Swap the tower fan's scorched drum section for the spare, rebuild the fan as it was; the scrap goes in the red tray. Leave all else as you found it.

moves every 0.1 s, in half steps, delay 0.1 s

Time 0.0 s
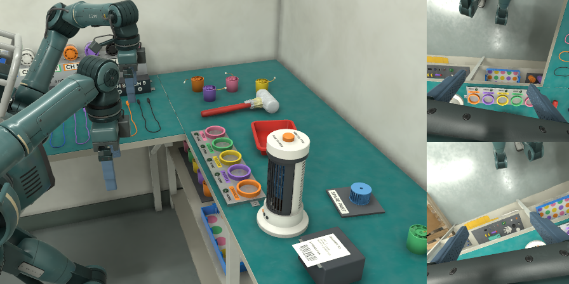C530 R445636454500600500488500599110e402602396 L442635547500600500490500599110e387598597

hold
R500496500 L500496500
R500486500e500486500 L500486500e500486500
R500472500e500470500 L500472500e500470500
R500460500e500460500 L500462500e500460500
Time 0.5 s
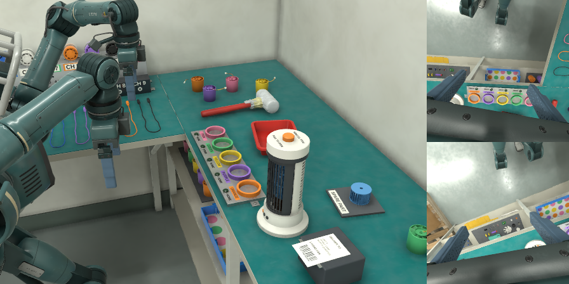C530 R446633454500600500488500599110e402599396 L442632547500600500490500599110e387595597

R500452500e501456503 L500452500e501458498
R500450500e501456503 L500448500e499458497
R500454500e500458500 L500454500e501458498
R500458500e500458500 L500460500e500458500
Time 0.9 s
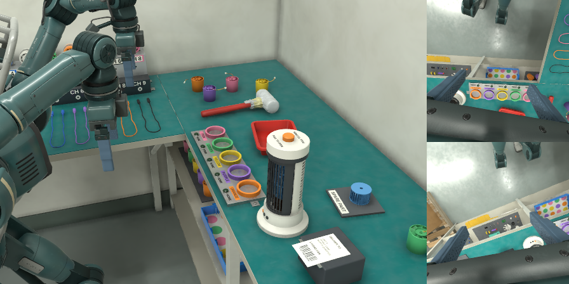C530 R446622454500600500488500599110e402589396 L442621547500600500490500599110e387586597

R500462500e500460500 L500462500e500460500
R500462500e500460500 L500460500e500460500
R500460500e500460500 L500460500e500460500
R500460500e500460500 L500462500e500460500
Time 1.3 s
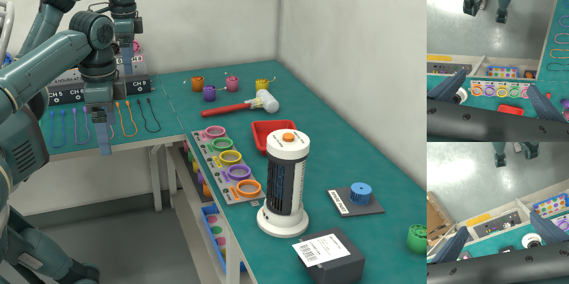C530 R446614454500600500488500599110e402581396 L442612547500600500490500599110e387577597

R500462500e500462500 L500462500e500460500
R500462500e501462498 L500462500e500460500
R500460500e500460500 L500458500e500460500
R500464500e498460499 L500462500e502462501
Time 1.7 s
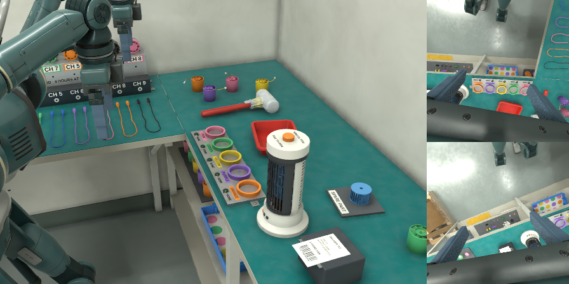C530 R446605454500600500488500599110e402572396 L442604547500600500490500599110e387568597

R500472500e501462496 L500474500e501462503
R500486500e501478496 L500488500e499476504
hold
hold
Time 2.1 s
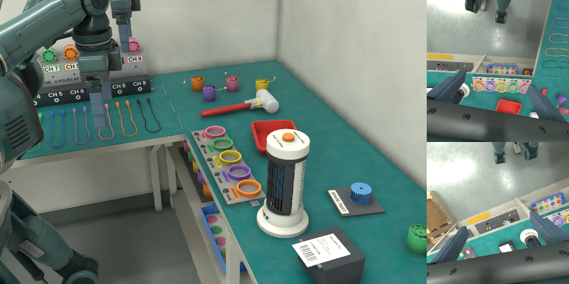C530 R445601454500600500488500599110e402567396 L442600547500600500490500599110e387563597

hold
hold
B501501499
B505503492
B513507480
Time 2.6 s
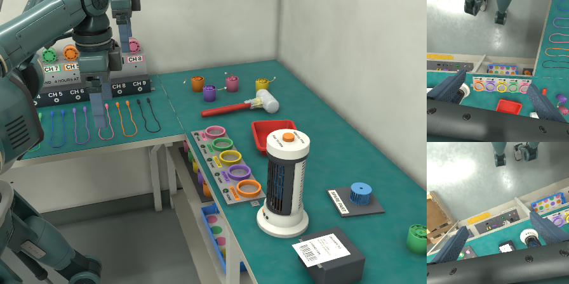C530 R446601454500600500489500599110e402567396 L443600547501600500491500600110e389563598

B521511467
B529515456
B536518446
B541520438
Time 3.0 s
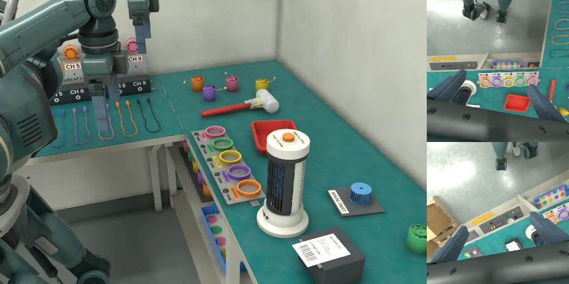C530 R451601449501600500502500600110e400567398 L459600542501600500503500600110e413563599

B545522432
B548524427
B551525423
B551524424
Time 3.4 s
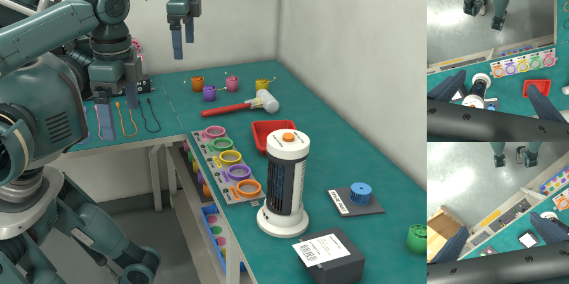C530 R458601440501600500524500597110e397567401 L487600529500600500525500597110e454563595

B549523426
B546522430
B543521435
B538519442
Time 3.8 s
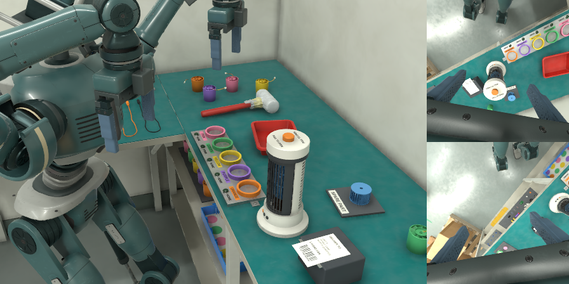C530 R463601430500600500544500590110e395567405 L511600510500600500545500589110e492563582

B530515453
B524512463
B516508475
B508505487
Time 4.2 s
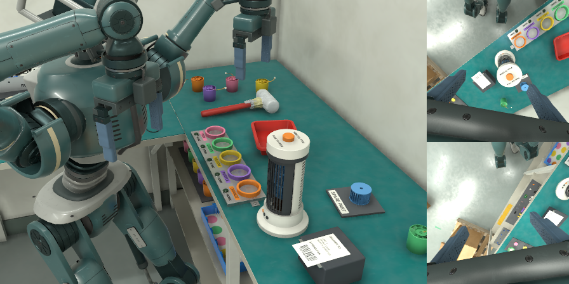C530 R465601423500600500554500584110e394567407 L522600498500600500555500583110e512563571

hold
hold
hold
hold
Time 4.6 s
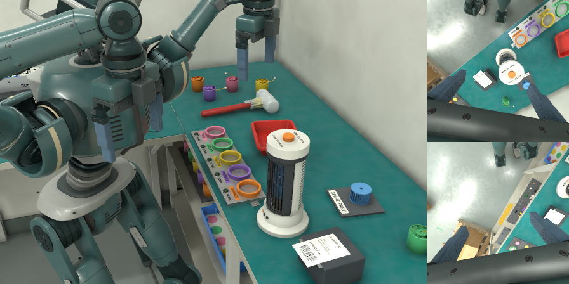C530 R465601424500600500555500584110e394567407 L522600498501600500556500583110e512563571

hold
hold
hold
hold
R512516511502502501500 L511518502500488500460
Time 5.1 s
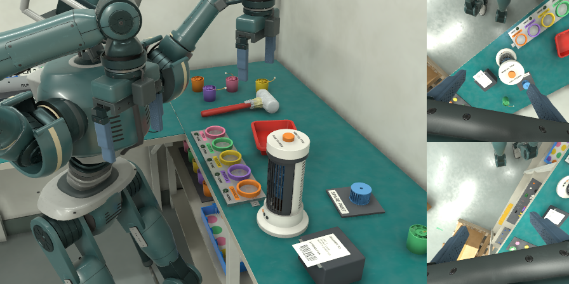C530 R465601423500600500555500584110e394567407 L522600497501600500556500583110e512563571

R524534521502504504500 L522536508500470500460
R538554536506514509500 L528544509500444500460
R548568547510524514500e561490510 L529546510500420500460e511514512
R550574554518536520500e574494512 L529548510500406500465e521524512
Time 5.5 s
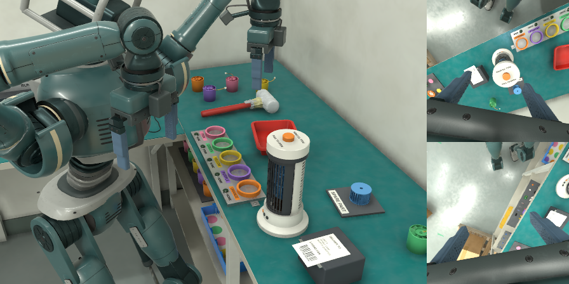C530 R473612431494600505563500578110e404566408 L527609499501600500519500598082e514565573

R552574555523544523500e579506508 L531550512500402500500e525528513
R553578556528546522500e579518501 L529550510500398500500e521524512
R553576556531546519500e572526498 L529548510500398500500e519526511
R555574557532548517500 L529548510500400500500e518524510
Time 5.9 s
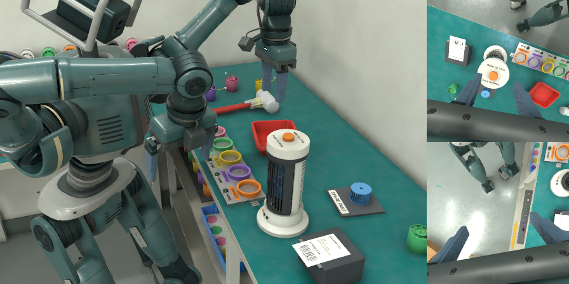C530 R484629443483594528585500552110e421569409 L534620502500600500447500585056e519571575

R558574560531548514500e561554479 L529550510500398500500e518526510
R560574558534548511500e552568468 L529550510500398500500e520528509
R561574556536546508500e541568472 L529550510500400500500e520530509
R562572555537546503500e535564478 L529548510500404500500e520532509
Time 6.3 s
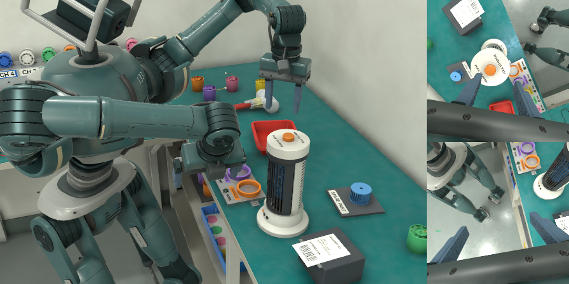C530 R497645456488582556598501519110e433582404 L540630504500600500403500525056e523577578

R563570556536546501500 L529546510500412500500e515526506
R563568553536546498500 L526542508501436498500e513522506
R562566550534546497500 L522536508501462498500e515526506
R560562546532544493500 L512520504500484500500
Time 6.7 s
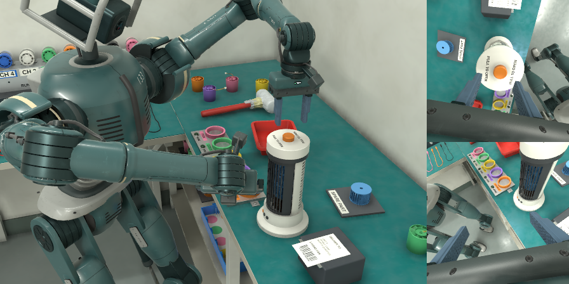C530 R510660468511564576599501485110e439596401 L546640506500600500403500477056e527583579

R562564548531542490500
R560562544529542486500
R560562544527542485500
R560562544523536484500
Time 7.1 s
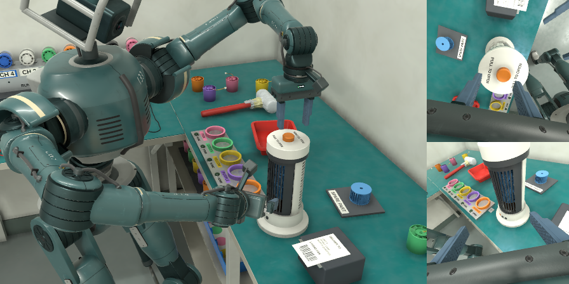C530 R523673478540544580589501455110e443618398 L547640506500600500403500475056e527584579

R559560545516526487500
R547548537510516492500
R531530526503508495500
R516516511501504496500
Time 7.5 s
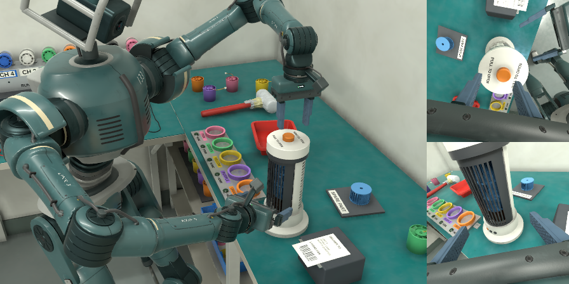C530 R533684487552535578583501444110e447636403 L547640506500600500403500475056e527583579

hold
hold
R500498500
hold
hold
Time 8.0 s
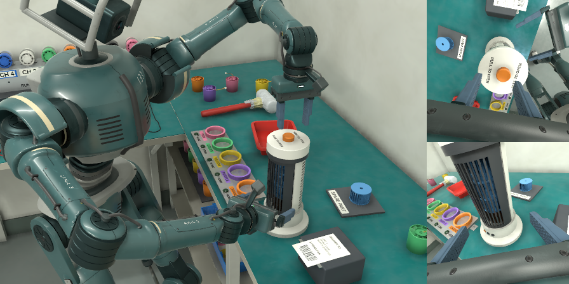C530 R534684487553534577582500443110e447637404 L547640506500600500403500475056e527583579

R508502520 L491512496
R517502539 L484524491
R525502551 L487530494
R528502551 L495528497498500499500
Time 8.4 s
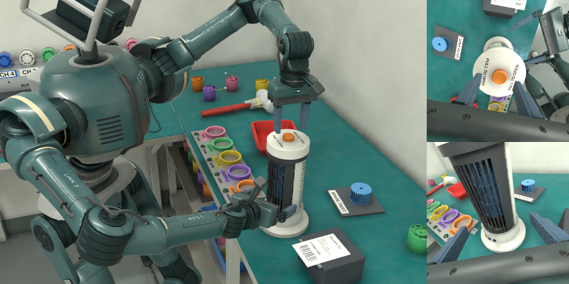C530 R537685494553534577582500443110e452638408 L544644504500600500403500475056e528584578

R527502545 L498526499
R524502536 L500520500500500500460
R522500532 L500512500500500500460
R522500532 L500504500500500500460
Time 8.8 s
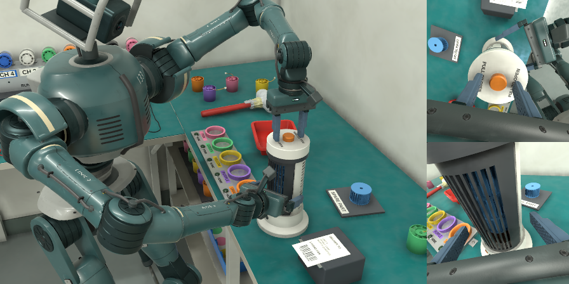C530 R543685503553534577582500443110e459639416 L544649504500600500403500475046e529586578

R520500531 L500500500500500500460
R519500525 L500500500500500500463
R511500515
hold
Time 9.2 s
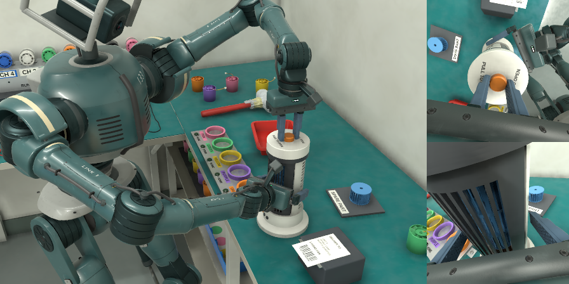C530 R546685508553534577582500443110e462639421 L544649504500600500403500475029e529586578

hold
R498500499500500500460
R500500500500500500460
R501500498500500500460
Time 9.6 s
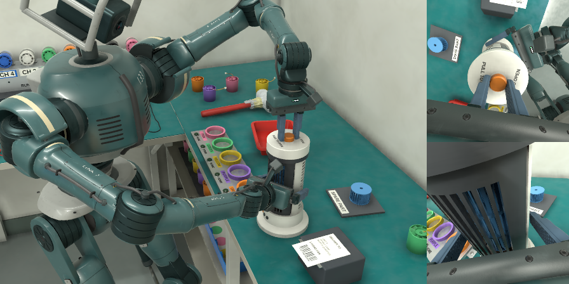C530 R546685508553534577582500443099e462639421 L544649504500600500403500475029e529586578

R500500500500498500460
R501500498500500500460
R500500500500500500460
R500500500500500500460
R500500500500500500460
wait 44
L500492500
L500482500
L500474500
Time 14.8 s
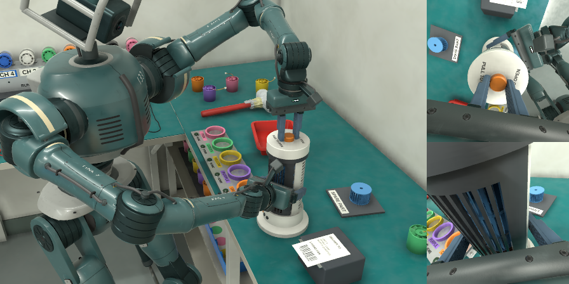C530 R546685508553534577582500443093e462639421 L544649504500600500403500475029e529586579

L500470500
L500474500
L503470499
L508468498
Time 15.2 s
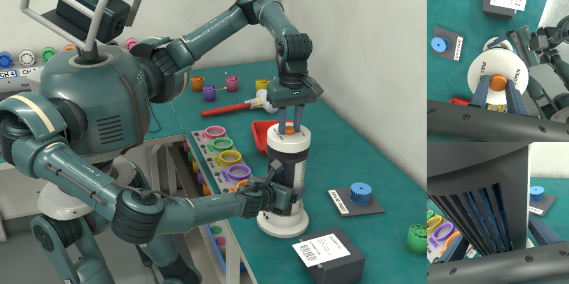C530 R546685508553534577582500443093e462639421 L544642504500600500403500475029e528584579

L520470499
L550478501
L581484505e506502477
L599494512e510506475
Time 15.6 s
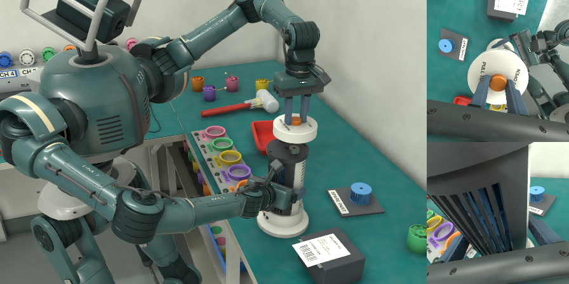C530 R546685508553534577582500443093e462639421 L552636504500600500403500475029e528584576

L602502524
L585522546
L559544563
L520566570e505548559
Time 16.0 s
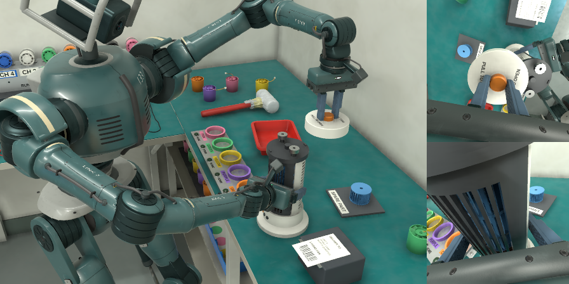C530 R546685508553534577582500443093e462639421 L572639511500600500403500475029e531589576

L487580569
L467588565
L460588555e488556567
L458592546e487558557
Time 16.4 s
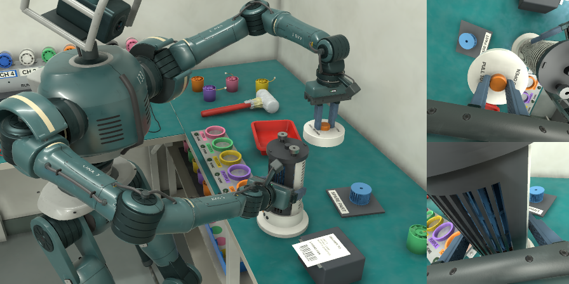C530 R546685508553534577582500443093e462639421 L569657526501600499403501475029e529600593

L461596539e486554549
L463602533e487554540
L466602528
L471606524
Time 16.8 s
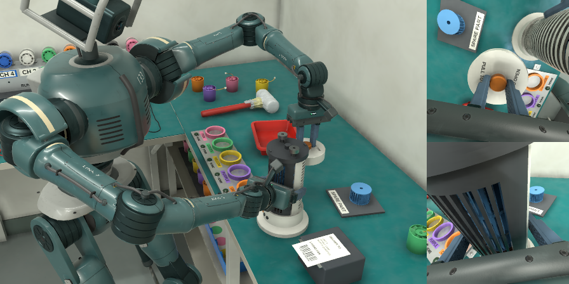C530 R546685508553534577582500443093e462639421 L561678534500600499403500475029e526612601

L478606519
L485598511
L493582507
L498558503
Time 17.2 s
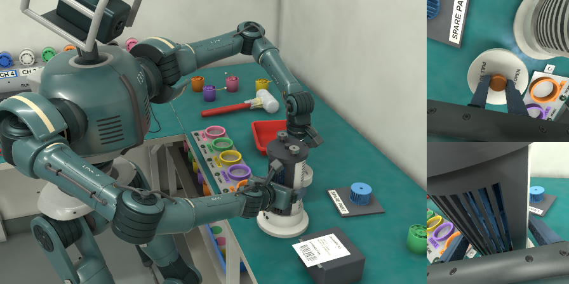C530 R546685508553534577582500443093e462639421 L557700537500600499403500475029e527617601

L500536500
L500522500
L500518500
L500510500
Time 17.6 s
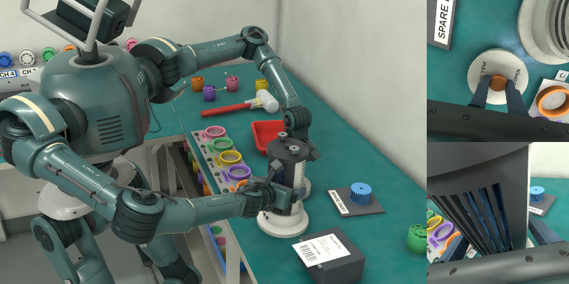C530 R546685508553534577582500443093e462639421 L556708537500600499403500475029e528619599

L500504500
hold
hold
R500500500500500500507 L500504500502500501513
hold
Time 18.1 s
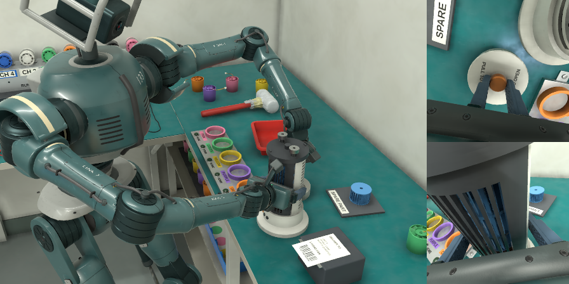C530 R546685508553534577582500443093e462639421 L556709537500600500403500475033e529619599

hold
hold
hold
L502488501
L500468500500500500497
